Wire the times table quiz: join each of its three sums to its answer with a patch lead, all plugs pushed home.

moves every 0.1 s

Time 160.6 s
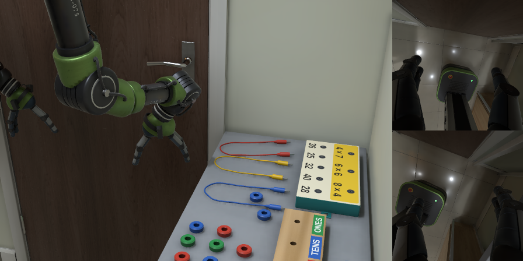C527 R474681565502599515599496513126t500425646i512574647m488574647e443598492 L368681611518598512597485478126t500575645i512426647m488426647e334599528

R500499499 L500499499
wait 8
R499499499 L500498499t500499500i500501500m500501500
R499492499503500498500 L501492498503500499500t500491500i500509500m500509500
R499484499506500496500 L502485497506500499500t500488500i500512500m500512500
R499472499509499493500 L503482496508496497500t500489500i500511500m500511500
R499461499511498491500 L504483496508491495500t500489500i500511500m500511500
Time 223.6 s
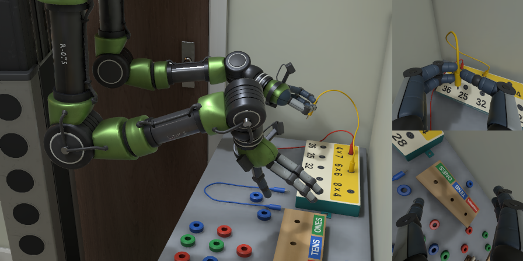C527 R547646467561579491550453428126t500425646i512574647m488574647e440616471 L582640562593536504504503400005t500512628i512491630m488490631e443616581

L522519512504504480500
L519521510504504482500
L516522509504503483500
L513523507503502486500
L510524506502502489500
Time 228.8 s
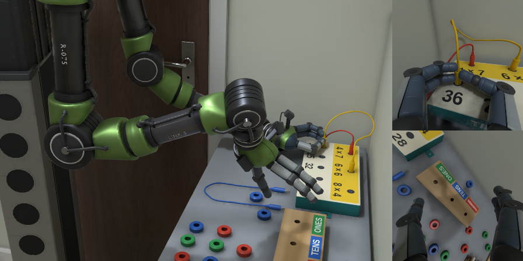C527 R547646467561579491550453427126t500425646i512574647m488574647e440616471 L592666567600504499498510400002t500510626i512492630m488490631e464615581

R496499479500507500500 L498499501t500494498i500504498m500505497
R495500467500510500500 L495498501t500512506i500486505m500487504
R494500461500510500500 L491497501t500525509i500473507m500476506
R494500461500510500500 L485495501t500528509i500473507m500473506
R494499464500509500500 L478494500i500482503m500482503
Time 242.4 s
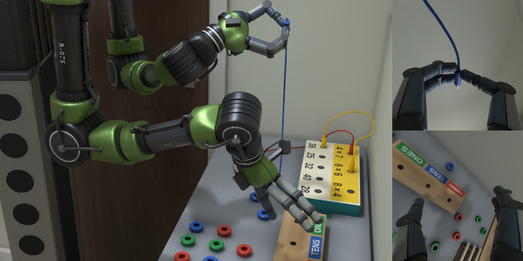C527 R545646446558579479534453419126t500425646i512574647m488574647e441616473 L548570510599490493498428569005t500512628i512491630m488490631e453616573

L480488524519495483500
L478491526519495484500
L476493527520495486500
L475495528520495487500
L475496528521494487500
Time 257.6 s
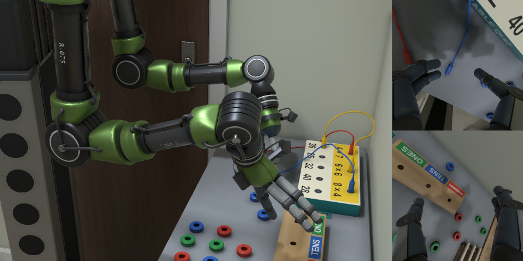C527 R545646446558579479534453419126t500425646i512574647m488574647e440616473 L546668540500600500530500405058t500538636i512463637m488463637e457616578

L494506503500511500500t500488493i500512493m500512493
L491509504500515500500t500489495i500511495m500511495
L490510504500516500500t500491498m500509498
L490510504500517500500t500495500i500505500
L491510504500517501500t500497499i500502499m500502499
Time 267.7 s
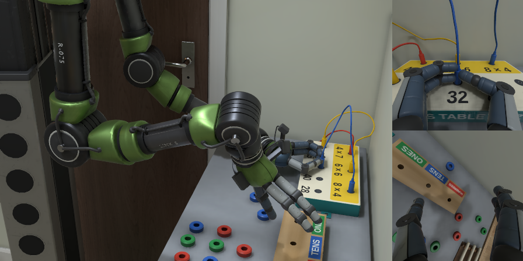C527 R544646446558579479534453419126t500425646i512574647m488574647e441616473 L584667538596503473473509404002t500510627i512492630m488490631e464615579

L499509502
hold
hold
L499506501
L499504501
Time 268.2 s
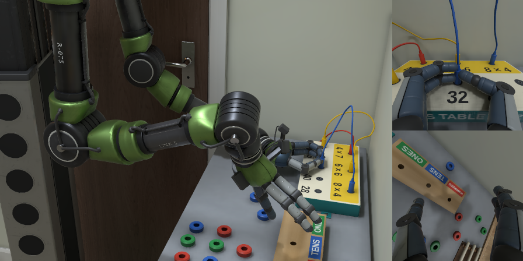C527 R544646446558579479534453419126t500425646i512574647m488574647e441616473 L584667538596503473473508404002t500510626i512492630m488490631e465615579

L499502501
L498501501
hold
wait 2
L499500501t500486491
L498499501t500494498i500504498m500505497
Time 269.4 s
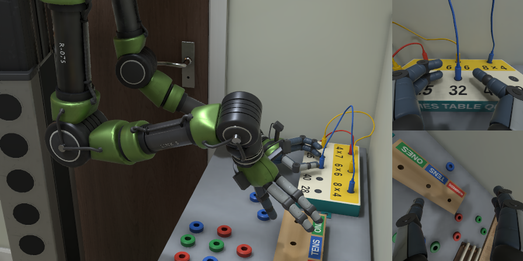C527 R545646446558579479534453419126t500425646i512574647m488574647e440616473 L579665539596504474473509404056t500537636i512465637m488465638e458616579

L464493510
L458493511
L456491512500500500500
L458485512499499504500
L464478512499497509500
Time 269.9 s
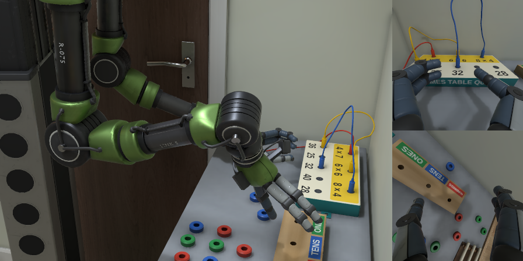C527 R545646446558579479534453419126t500425646i512574647m488574647e440616473 L562662544596507474473508404058t500538636i512463637m488463638e440616581

L470476512499495515500
L475478513499494519500
L479482514499493521500
L481486514499492522500
L483489514499492522500
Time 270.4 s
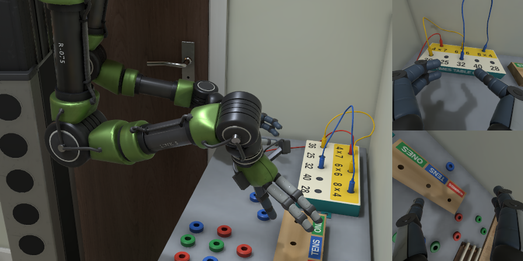C527 R545646446558579479534453419126t500425646i512574647m488574647e441616473 L553655549593533482481500402058t500538636i512463637m488463638e423613582

L485492514499492522500
L486494515499492522500
L487496515499492523500
L488497515499492523500
L489498515499492523500
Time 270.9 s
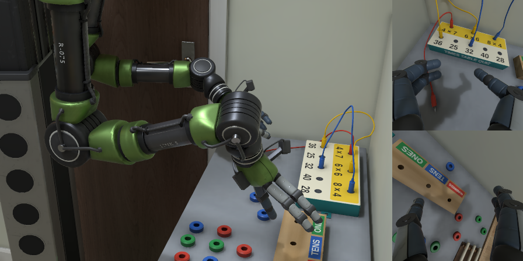C527 R545646446558579479534453419126t500425646i512574647m488574647e441616473 L547653555579561491493494400058t500538636i512463637m488463638e419612582

L490500515499492523500
L490501514499493523500
L491503514499493523500
L491504514499493522500
L492505514499492522500
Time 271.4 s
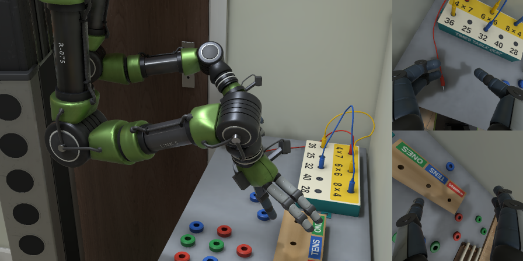C527 R545646446558579479534453419126t500425646i512574647m488574647e441616473 L543655561557582496505492400058t500538636i512463637m488463638e424613581

L492506514499492523500
L493507513500492523500
L493509513500493523500
L494510512500493522500
L495511511499493522500
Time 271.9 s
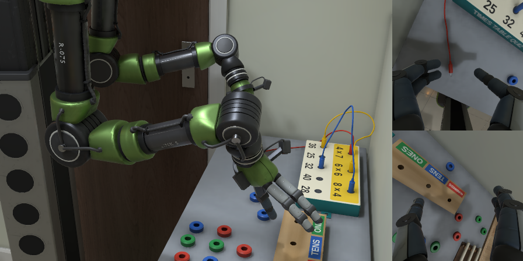C527 R545646446558579479534453419126t500425646i512574647m488574647e441616473 L540659566528596500518495402058t500538636i512463637m488463638e434615580

L496512510499493520500
L496513509499494518500
L497514507499495516500
L497514504500496513500
L498514503500497510500
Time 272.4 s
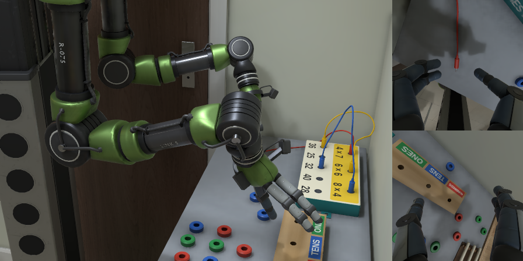C527 R545646446558579479534453419126t500425646i512574647m488574647e440616473 L538665569504600500526499403058t500538636i512463637m488463638e445616580

L498514502500498507500
hold
L499505501
hold
hold
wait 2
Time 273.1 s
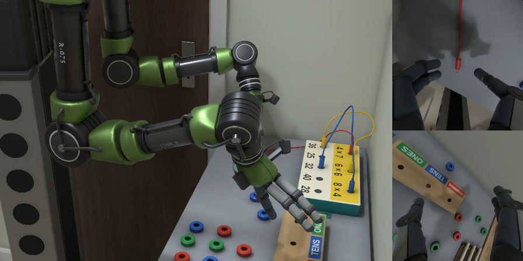C527 R545646446558579479534453419126t500425646i512574647m488574647e440616473 L538668570500600500527500404058t500538636i512463637m488463638e447616580

hold
L499503500t500491493i500508493m500508493
L499506499t500488493i500512493m500511493
L499509499t500489495i500511495m500510495
L499510499t500492498i500509498m500508498
L499510500t500494499m500506499
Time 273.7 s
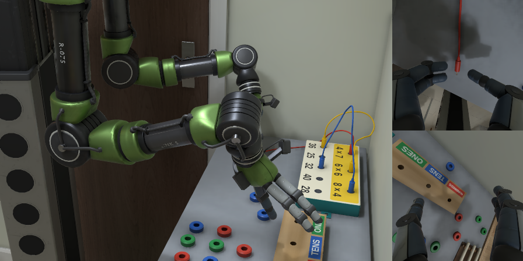C527 R545646446558579479534453419126t500425646i512574647m488574647e440616473 L538671569500600500527500404032t500525630i512477631m488476631e447616580

L499510500t500495497i500504498m500504498
L499511499t500498500i500501500m500502500
L499511499
L499514499i500500501
L500516500
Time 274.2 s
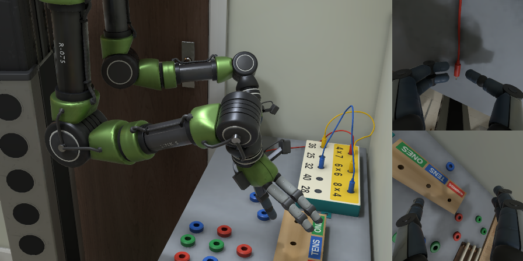C527 R545646446558579479534453419126t500425646i512574647m488574647e440616473 L538676569500600500527500404027t500522630i512478631m488479631e447616580

L500517500
L499516500
L499513500
L499509500
hold
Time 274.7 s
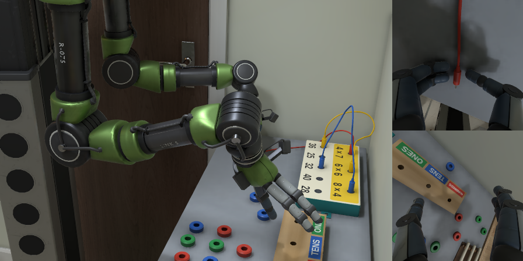C527 R545646446558579479534453419126t500425646i512574647m488574647e440616473 L538681569500600500527500404026t500522629i512479631m488479631e448616580

hold
Lt500501500
hold
Lt500501501
L499501501
hold
Lt500502501
Lt500496501i500505500m500505500
L499502500
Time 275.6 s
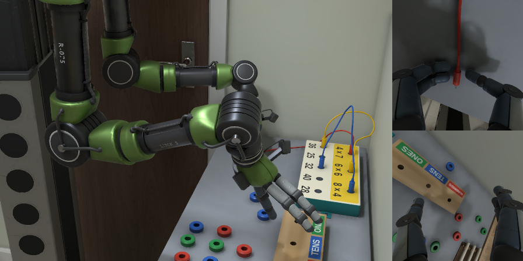C527 R545646446558579479534453419126t500425646i512574647m488574647e441616473 L538682569500600500527500404023t500521629i512481631m488481631e448616580

Li500505500m500505500
Lt500495500i500505500m500505500
Li500505500m500505500
Lt500496501i500505500m500505500
Lt500496501i500505500m500505500
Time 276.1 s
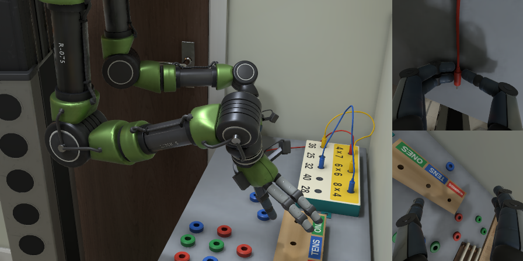C527 R545646446558579479534453419126t500425646i512574647m488574647e441616473 L538682569500600500527500404010t500514629i512488631m488488631e448616580

Lt500496501i500505500m500505500
Lt500501501i500505500m500500499
Lt500498499i500502499m500503498
L498501502t500494497i500505497m500506497
L499493501t500490494i500507495m500509495
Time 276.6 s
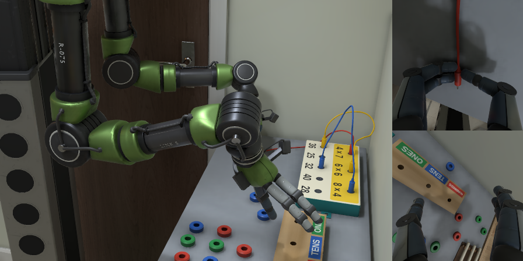C527 R545646446558579479534453419126t500425646i512574647m488574647e441616473 L538682569500600500527500404006t500513629i512491631m488489631e448617580

L499482501t500489494
L500468500500501499500i500507496m500509496
L501457499500502498500t500491495
L502448498500503493500
L504440497499505489500
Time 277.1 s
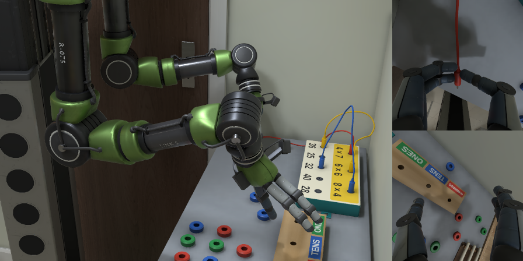C527 R545646446558579479534453419126t500425646i512574647m488574647e440616473 L539667569504600500525499403005t500512628i512491630m488490631e447616580

L506434496499507485500
L508431496498509482500
L510432495498509480500
L512434494498510479500
L513440493499510478500
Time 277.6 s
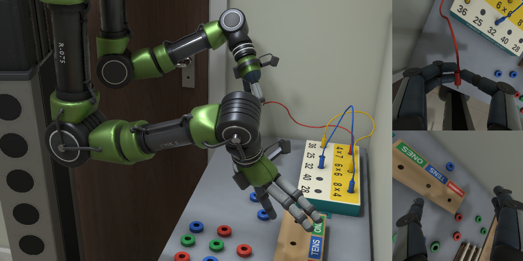C527 R545646446558579479534453419126t500425646i512574647m488574647e440616473 L544639567530595495512491401005t500512628i512491630m488490631e444616580

L514446493498510477500
L514456492498510477500
L515463492498510477500
L515473490498511477500
L516481489498511477500
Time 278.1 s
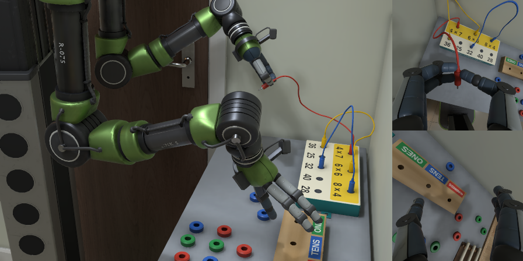C527 R545646446558579479534453419126t500425646i512574647m488574647e441616473 L551623563558581487494488401005t500512628i512491630m488490631e442616580

L516489485498511477500
L517496481498510477500
L517503475498510477500
L517508470498510477500
L518512463498510477500
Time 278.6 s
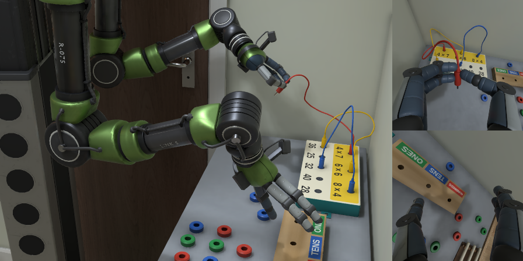C527 R545646446558579479534453419126t500425646i512574647m488574647e441616473 L559622553577558475475491403005t500512628i512491630m488490631e438616580

L519517457498510477500
L520521451498510477500
L521525447498511477500
L521529443498511477500
L520532442498511478500
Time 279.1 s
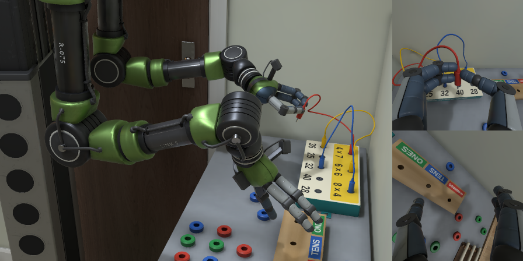C527 R545646446558579479534453419126t500425646i512574647m488574647e441616473 L568631532587530462460499408005t500512628i512491630m488490631e440616581

L519536443498510478500
L517539446498509479500
L514542454498508482500
L511543464499507486500
L507541475
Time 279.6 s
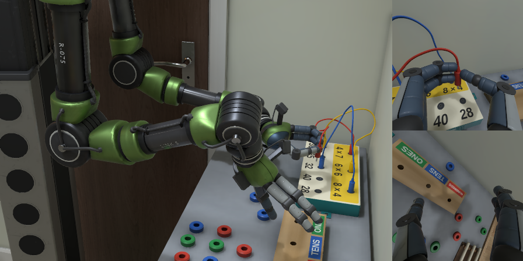C527 R545646446558579479534453419126t500425646i512574647m488574647e440616473 L575647512587506451451509414005t500512628i512491630m488490631e455616579

L504538484
L502532491500501499500
L500527495
L499517497
L499508499500500500500
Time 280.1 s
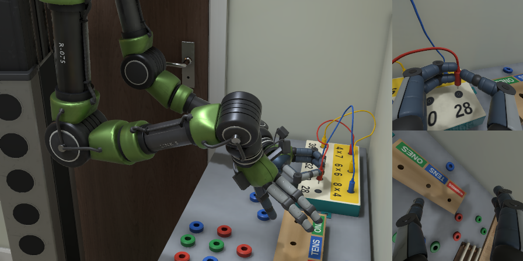C527 R545646446558579479534453419126t500425646i512574647m488574647e440616473 L576659509586504450450510414005t500512628i512491630m488490631e463615576

hold
hold
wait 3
L498504500499500500500
L497508500
L498510500499501500500
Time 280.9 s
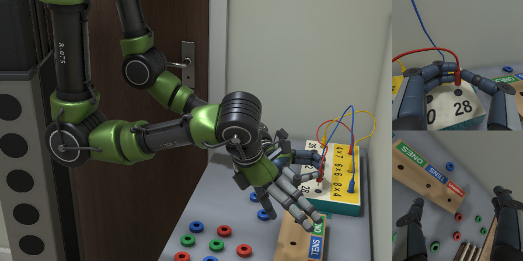C527 R545646446558579479534453419126t500425646i512574647m488574647e440616473 L576660509586504450450509414005t500512628i512491630m488490631e464615575

L499509500
L501506500
L501504499
L501503499
L501503499
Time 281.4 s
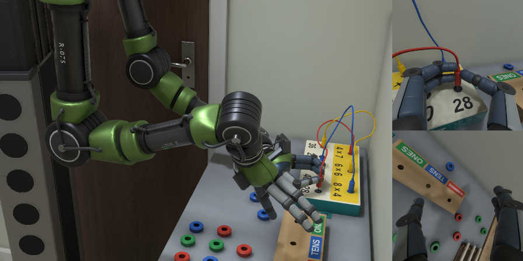C527 R545646446558579479534453419126t500425646i512574647m488574647e440616473 L576663508586504449449509414005t500512628i512491630m488490631e467615575

hold
L500503500
L498503501
L497503502
hold
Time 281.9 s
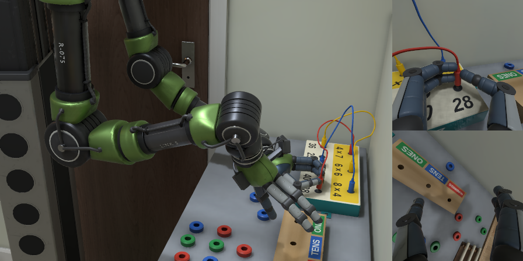C527 R545646446558579479534453419126t500425646i512574647m488574647e440616473 L576664508586504449449509415005t500512628i512491630m488490631e468614574

L497502502
hold
hold
hold
L498503501t500486491i500511493m500512492
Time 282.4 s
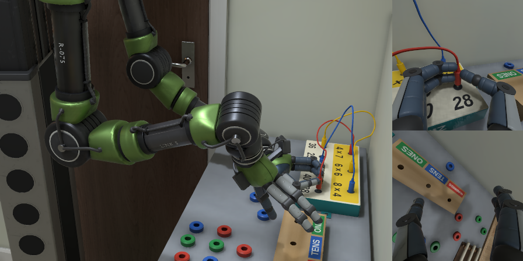C527 R545646446558579479534453419126t500425646i512574647m488574647e440616473 L576664508586504449449509414005t500512628i512491630m488490631e467614574

L497505502t500484489i500513492m500514491
L497507502m500515491
L497508503t500484489
L498509502500500501500
L498511502
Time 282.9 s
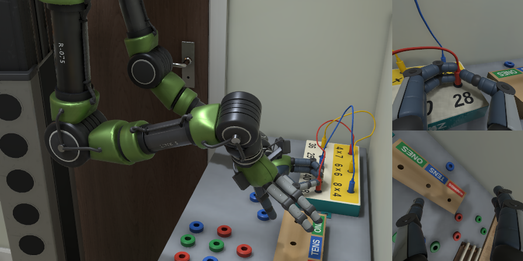C527 R545646446558579479534453419126t500425646i512574647m488574647e440616473 L576665509586503449449509414004t500511628i512491630m488490631e468614574

L498512502
L498512502
L498509502
L498509502
L498509502
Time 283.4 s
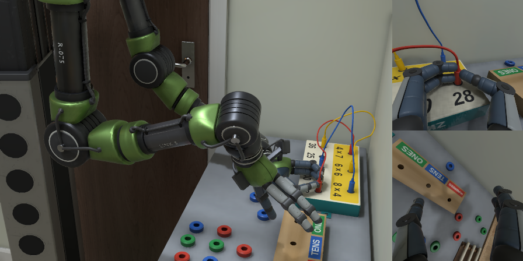C527 R544646446558579479534453419126t500425646i512574647m488574647e441616473 L576667508586504449449509414003t500511628i512491630m488490631e470614574

hold
L499504501
L499502501
L499500501
L499499501
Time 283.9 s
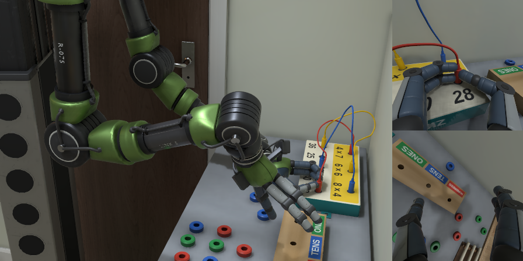C527 R545646446558579479534453419126t500425646i512574647m488574647e441616473 L576667509586504449449509414002t500510627i512491630m488490631e469614574

hold
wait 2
Lm500514491
Lt500494497i500504497m500506496
Lt500512506i500487505m500488504
L499500500t500526509i500476507m500477506
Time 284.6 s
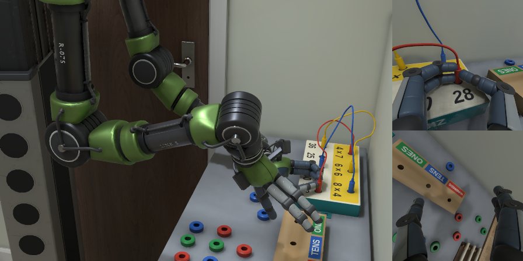C527 R545646446558579479534453419126t500425646i512574647m488574647e440616473 L575667509586505449449509414005t500511628i512490631m488489632e469614574

Lt500528509i500476507m500477506
Li500481503m500481503
L498499500t500508501m500490501
L496498502t500502500i500495500
L492497505m500499500
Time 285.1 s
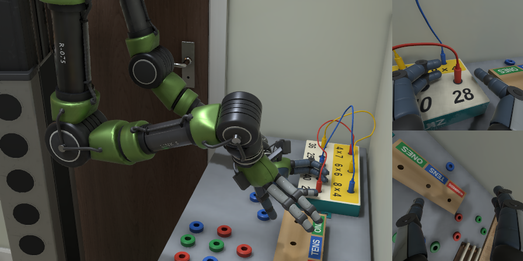C527 R545646446558579479534453419126t500425646i512574647m488574647e440616473 L575667509586505449449509414059t500539636i512463637m488463638e469614574

L486495508
L480494512
L474493516
L469493519
L463492522
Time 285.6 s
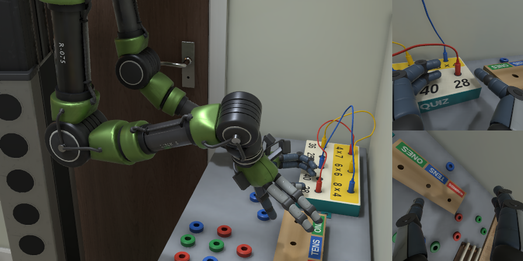C527 R545646446558579479534453419126t500425646i512574647m488574647e440616473 L567665513586505449449509415059t500539636i512463637m488463638e458616578

L460491523500500500500
L463488521503500505500
L469483518506500510500
L475476514509500515500
L480470512511500518500
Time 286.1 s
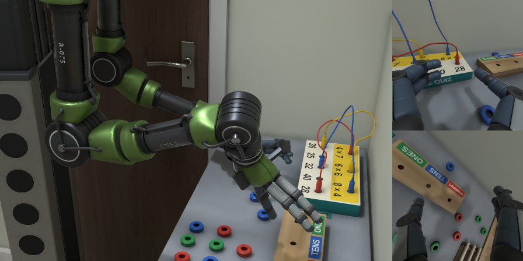C527 R545646446558579479534453419126t500425646i512574647m488574647e440616473 L553660521585516449448509415059t500539636i512463637m488463638e438616583

L485466510512500519500
L489464508512499519500
L493466505510499517500
L495469503509499516500
L498473502507500513500
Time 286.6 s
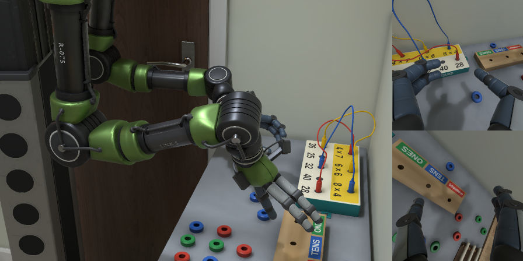C527 R545646446558579479534453419126t500425646i512574647m488574647e441616473 L549647524577544454446508416059t500539636i512463637m488463638e432615585

L499478501506500510500
L499486501504500506500
hold
hold
L499499500
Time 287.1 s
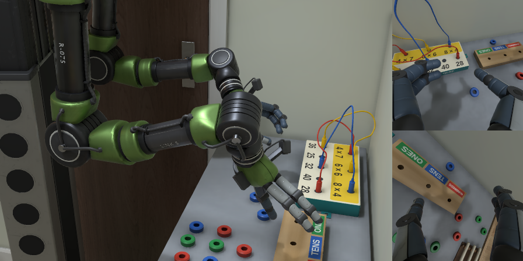C527 R545646446558579479534453419126t500425646i512574647m488574647e441616473 L549642525573554457445508417059t500539636i512463637m488463638e434615584

hold
hold
hold
hold
hold
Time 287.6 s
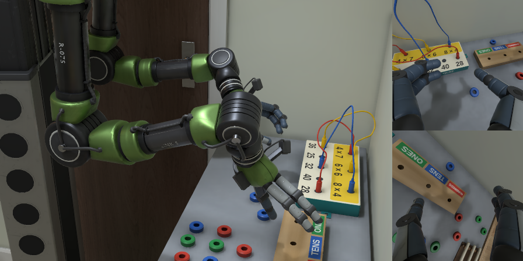C527 R545646446558579479534453419126t500425646i512574647m488574647e441616473 L549642525573554457445508417059t500539636i512463637m488463638e434615584

hold
hold
hold
hold
hold
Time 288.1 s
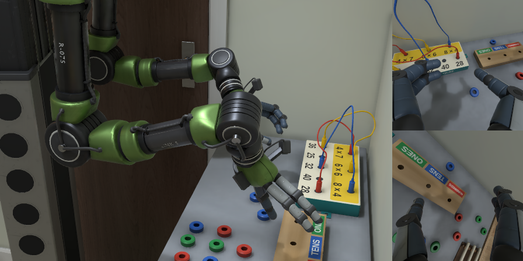C527 R545646446558579479534453419126t500425646i512574647m488574647e441616473 L549642525573554457445508417059t500539636i512463637m488463638e434615584

done
